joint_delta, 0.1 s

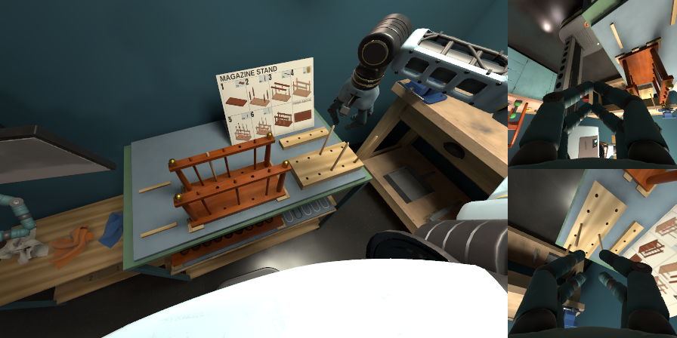R joints 108 78 -103 111 83 -92 -4, 451 -394 1095, 12 -17 -98, 81 59 0, 18, tips 19 -17 131, 19 17 131, -19 17 131, -19 -17 131. L joints 117 88 -117 96 -54 104 -18, 346 382 1104, -30 -53 -79, 87 -50 0, 0, tips 19 8 130, 19 -5 130, -19 -7 130, -19 6 131. Torso joints 786. Base. Head -16 57. Camera 120 -19 1473, 53 -15 -84, -28 -96 0

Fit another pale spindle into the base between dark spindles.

R461559481477458551448499t500499500i500501500m500500500r500500500 L500499500499500500500500t500498499i500504499m500504499r500496499 B500500500
